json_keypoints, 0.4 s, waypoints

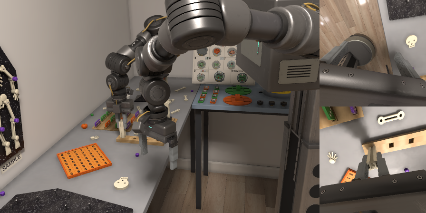R 621 -221 76, 0 0 -100, -96 30 0, 19. L 472 261 189, 0 0 -100, 67 -74 0, 110. Base. Camera 477 1040 655, -2 -93 -37, -100 4 -5
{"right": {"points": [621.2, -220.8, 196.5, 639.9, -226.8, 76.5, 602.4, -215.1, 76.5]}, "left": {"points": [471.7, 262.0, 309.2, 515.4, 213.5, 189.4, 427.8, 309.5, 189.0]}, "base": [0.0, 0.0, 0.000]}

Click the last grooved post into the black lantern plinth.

{"right": {"points": [608.6, -232.6, 228.3, 618.2, -235.6, 108.3, 598.8, -229.6, 108.3]}, "left": {"points": [471.5, 261.9, 309.3, 515.3, 213.3, 189.5, 427.6, 309.3, 189.1]}}
